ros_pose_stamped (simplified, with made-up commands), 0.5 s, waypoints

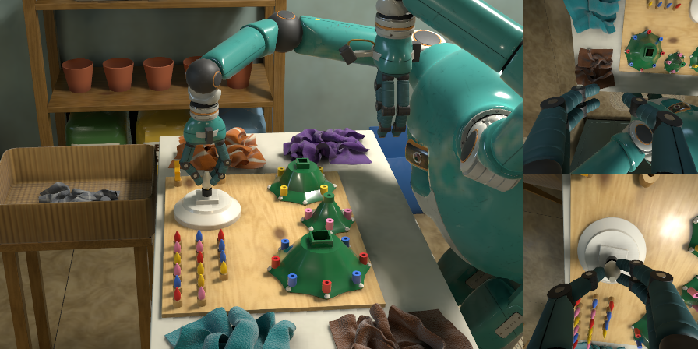R 599 -59 861, 0 0 -100, -97 -23 0, 13, tips 0 -16 145, 12 15 147, -12 14 146. L 317 352 1169, 0 0 -100, 0 -100 0, 31, tips 0 25 145, 12 -24 147, -12 -23 146. Base. Camera 631 1543 1714, -9 -88 -47, -100 9 1
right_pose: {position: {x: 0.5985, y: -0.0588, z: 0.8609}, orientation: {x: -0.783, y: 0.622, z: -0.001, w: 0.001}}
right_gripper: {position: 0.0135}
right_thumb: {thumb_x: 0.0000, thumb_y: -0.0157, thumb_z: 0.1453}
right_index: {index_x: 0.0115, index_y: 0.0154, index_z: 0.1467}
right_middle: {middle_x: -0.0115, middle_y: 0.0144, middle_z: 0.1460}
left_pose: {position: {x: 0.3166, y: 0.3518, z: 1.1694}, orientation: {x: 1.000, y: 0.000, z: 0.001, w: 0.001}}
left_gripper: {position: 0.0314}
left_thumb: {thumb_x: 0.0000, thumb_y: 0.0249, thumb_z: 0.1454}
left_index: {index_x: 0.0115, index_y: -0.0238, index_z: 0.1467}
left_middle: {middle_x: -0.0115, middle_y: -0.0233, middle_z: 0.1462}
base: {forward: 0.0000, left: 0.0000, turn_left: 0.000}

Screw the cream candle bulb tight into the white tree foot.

right_pose: {position: {x: 0.5984, y: -0.0616, z: 0.8608}, orientation: {x: -0.346, y: 0.938, z: -0.002, w: 0.001}}
right_gripper: {position: 0.0000}
right_thumb: {thumb_x: 0.0000, thumb_y: -0.0008, thumb_z: 0.1389}
right_index: {index_x: 0.0115, index_y: 0.0027, index_z: 0.1422}
right_middle: {middle_x: -0.0115, middle_y: 0.0048, middle_z: 0.1427}
left_pose: {position: {x: 0.3166, y: 0.3516, z: 1.1695}, orientation: {x: 1.000, y: 0.000, z: 0.001, w: 0.001}}
left_gripper: {position: 0.0315}
left_thumb: {thumb_x: 0.0000, thumb_y: 0.0246, thumb_z: 0.1453}
left_index: {index_x: 0.0115, index_y: -0.0236, index_z: 0.1463}
left_middle: {middle_x: -0.0115, middle_y: -0.0236, middle_z: 0.1463}
base: {forward: -0.0001, left: -0.0001, turn_left: 0.000}
